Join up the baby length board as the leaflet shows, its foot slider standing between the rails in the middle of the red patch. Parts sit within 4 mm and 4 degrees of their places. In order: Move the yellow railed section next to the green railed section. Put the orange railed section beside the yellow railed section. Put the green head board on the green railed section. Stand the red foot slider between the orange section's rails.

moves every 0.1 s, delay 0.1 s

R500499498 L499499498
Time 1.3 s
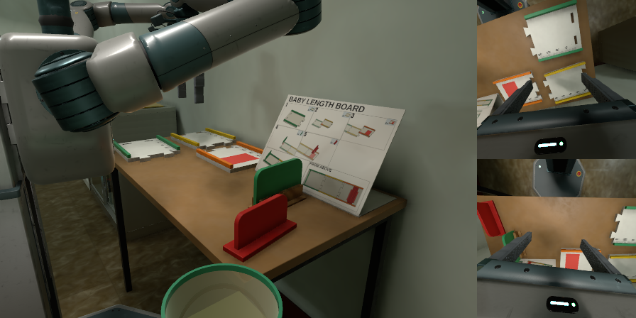C518 R465529470500600500452500588128e527473413 L433524583500600500452500588128e349462570

B497498502
B488491509
R498499498 L499498498 B476482518
B465474526
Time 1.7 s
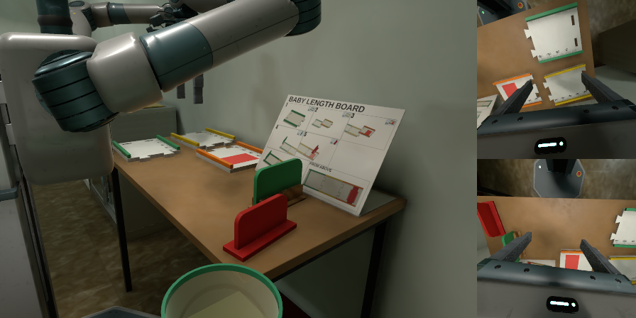C518 R464529469499600499451500587128e526473412 L429525581499600499450500587128e347462567

B457468531
B452463535
B451462537
B453464536
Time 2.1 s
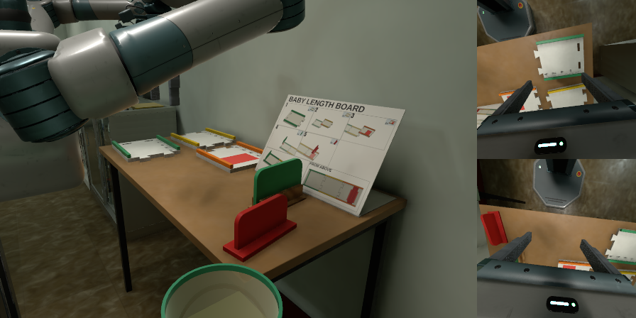C518 R448528453500600500443500582128e517473404 L404524562500600500443500582128e325462543

B458468532
B466474526
R501500500 B476482519
B487491510
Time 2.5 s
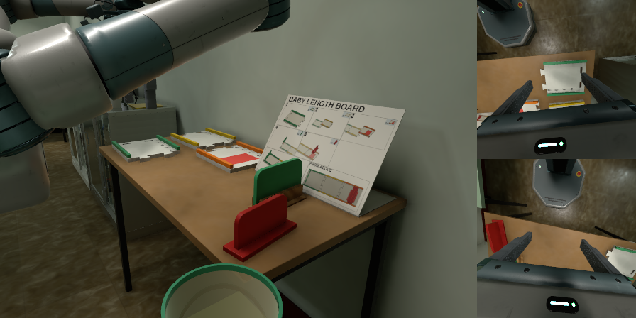C518 R437528438500600500436500576128e508474395 L383523542500600500435500576128e304462513

hold
hold
hold
hold
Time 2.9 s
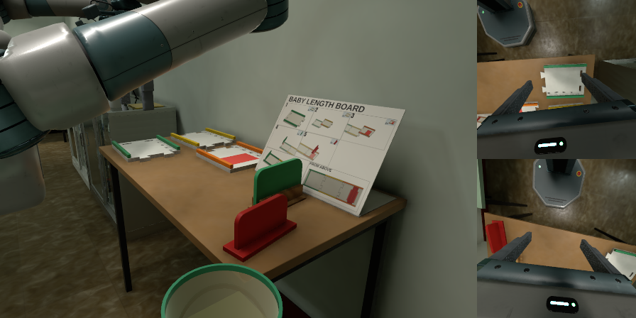C518 R437529438500600499435500576128e508474394 L382525543500600500435500576128e303462511

hold
hold
hold
hold
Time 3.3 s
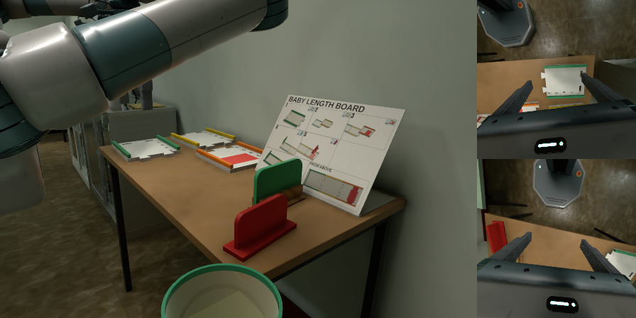C518 R436529437500600500435500576128e508474394 L381524541500600500435500576128e302462511

hold
L498499498
L495499499500502500500
L491501501500503500500
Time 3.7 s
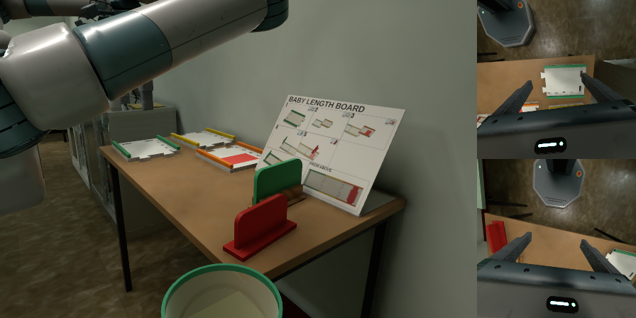C518 R436529438500600500435500576128e508474394 L381524542500600500435500576128e302462511

L486504503500505500500e490507499
L482506504501507500500e486510498
L477509505501509500500e483513497
L474511505500511500500e480517497
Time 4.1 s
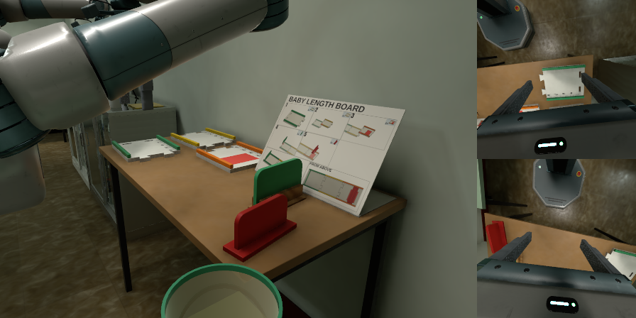C518 R436529438500600500435500576128e508474394 L376526543500600500441500580128e297466511

L471515506500513500500e478522498
L470518505499515499500e477526498
L470522505499518499500e477530499
L472526503499520499500e478533499
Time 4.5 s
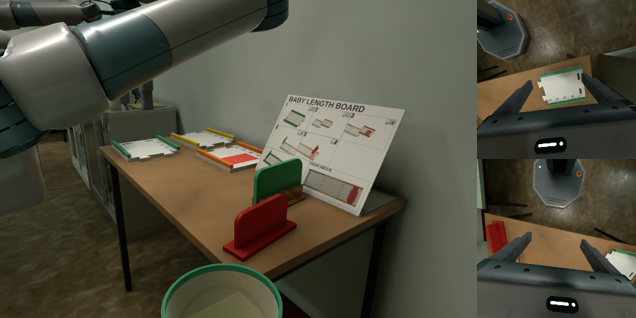C518 R436529438500600500435500576128e508474394 L368531545501600499452501588128e292471510

R500499498 L474529502499522500500e480536501
L477533500499525500500e482540502
L482535498498527499500e486542504
L487537497498529499500e489544505
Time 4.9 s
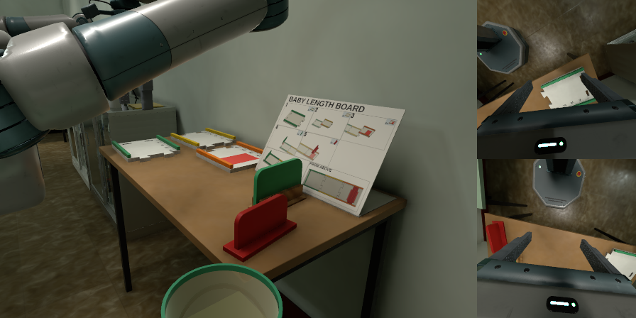C518 R436529438500600500435500576128e508474394 L360540547502600498475503597128e284483510

L493538495498531499500e494545507
L500538494499533498500e499547509
L506537493499534498500e503548511
L512535492500535498500e509547514
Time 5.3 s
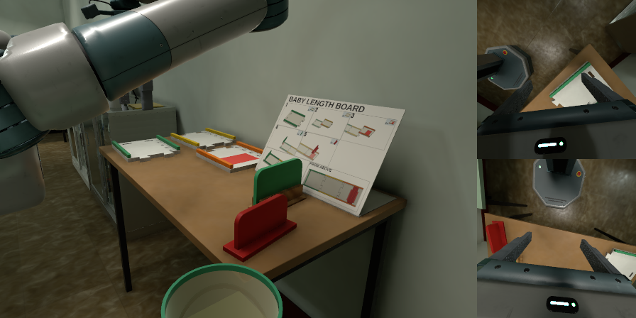C518 R436529438500600500435500576128e508474394 L358553546503600495509505599128e281497511

L518533491500536498500
L523530491501536499500e519546518
L526527491501536499500e522542518
L528523491502535499500e525537517
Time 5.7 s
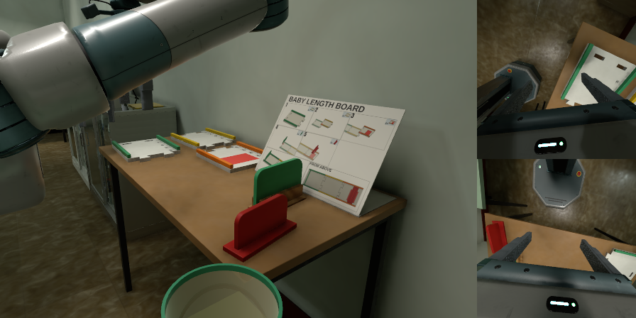C518 R436529438500600500435500576128e508474394 L363563544502600493546505588128e284511515

L530519492502534499500e525531516
L530515492503532499500e526526515
L530511493503530499500e528521515
L528508493504528500500e525518513
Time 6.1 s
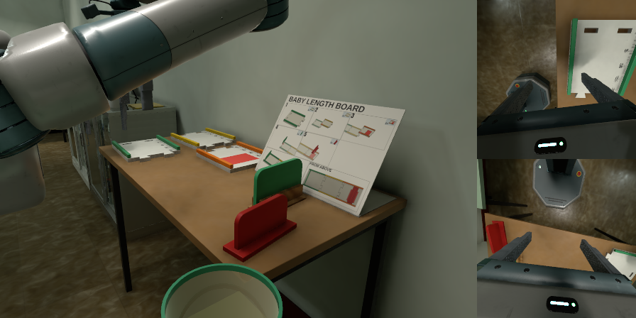C518 R436529438500600500435500576128e508474394 L373570541501600495575502566128e292521520

L526506493503525500500e524514512
L523504494503522500500e521512510
L519502495503518500500e520507509
L515500496503514500500
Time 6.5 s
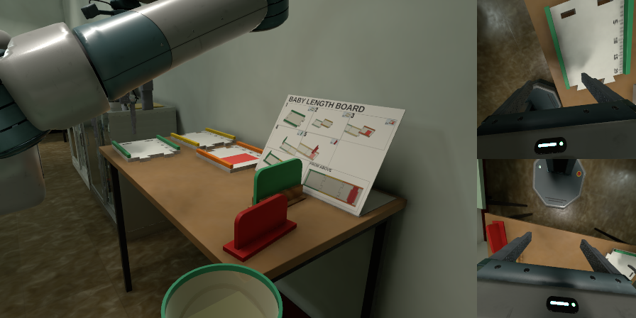C518 R436529438500600500435500576128e508474394 L381572540500600498592501540128e301527525

L511500496502510500500
L507499497501506500500
hold
hold
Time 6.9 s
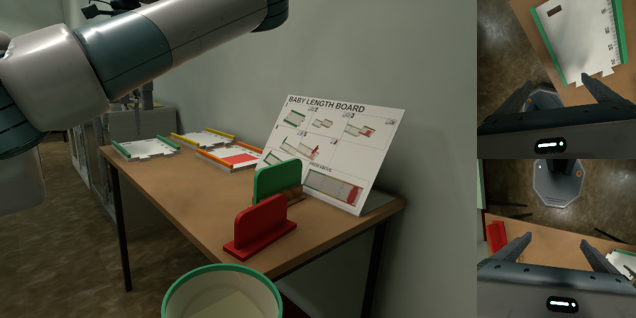C518 R436529437500600500435500576128e508474394 L384573539500600500595500532128e303527526

L500499499
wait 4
L500498498
L500498497
hold
hold
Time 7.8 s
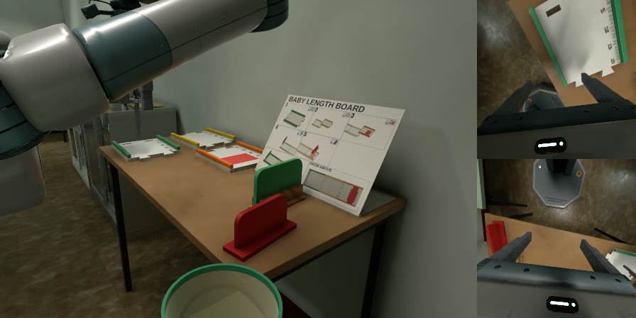C518 R436529438500600500435500576128e508474394 L384573539500600500595500532128e304528526

hold
hold
R500497498e500499501 L500497499e501498500
R500493498e500495501 L500493499e501494500
R500487498e500489501 L500486499e501488500
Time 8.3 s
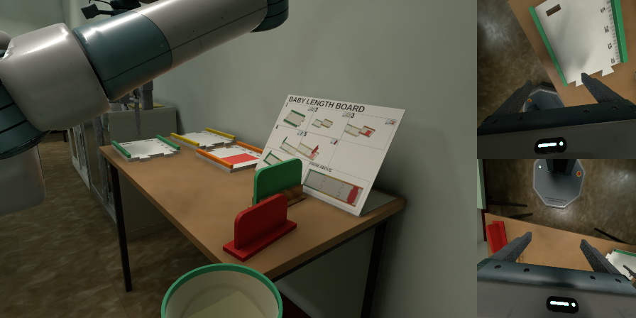C518 R436528437500600500435500576128e508473394 L384572539500600500595500532128e304527526

R500481499e500482501 L499480498e501482500
R500474499e500476501 L499473498e501477500
R499468499e499471501 L499467498e502472501
R499464498e499469500 L500463499e503471501
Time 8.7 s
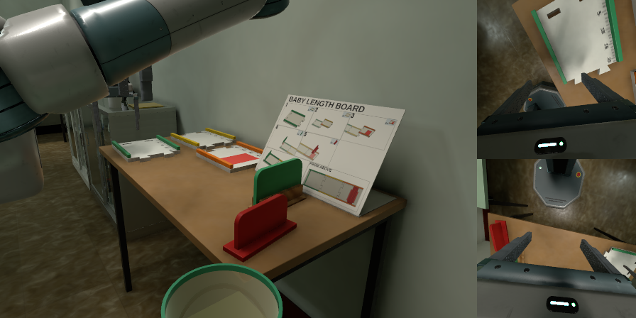C518 R436522438500600500435500576128e508468394 L384566539500600500595500532128e304522526

R499466498e499470500 L500465499e503471501
R500468498e500472500 L500468499e502473501
R500472498e500474501 L500471499e502474501
R500472498e500474501 L500471499e502474501
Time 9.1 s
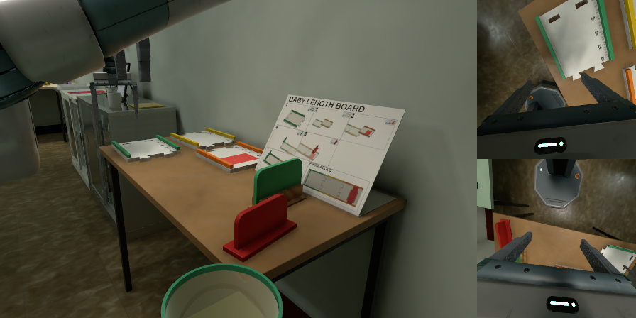C518 R436511438500600500435500576128e508456394 L384554539500600500595500532128e304511526

R500473498e500475501 L500472498e501474500
R500473498e500475501 L500473498e501474500
R500472498e500475501 L500472498e501474500
R500472498e500475501 L500472499e501474500
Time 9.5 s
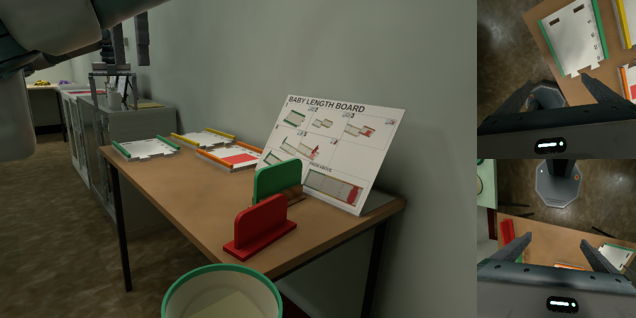C518 R436503437500600500435500576128e508450394 L384547539500600500595500532128e304504526

R500473499e500475501 L500472499e501474500
R500473499e500475501 L500472499e502474500
R500472499e500474501 L500471498e502474501
R500472498e500474501 L500471498e502474500
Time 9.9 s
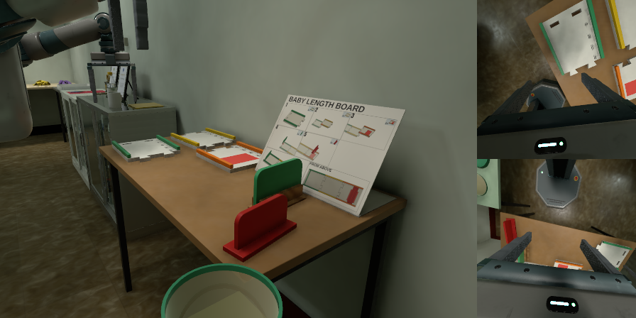C518 R436494438500600500435500576128e508439394 L384537539500600500595500532128e304494526

R500471498e500473501 L500470498e502473500
R500471498e500473501 L500471498e501473500
R500471498e500473501 L500471498e501473500
R500472498e500473501 L500471498e501473500
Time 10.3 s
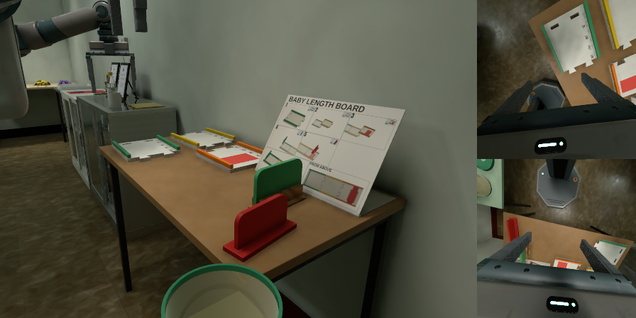C518 R436486438500600500435500576128e508432394 L384529539500600500595500532128e304487526

R499473498e500474501 L500472499e501472500
R499476498e501476502 L500475499e500474500
R499481498e501481502 L500481499e500478500
R500488498 L500488498
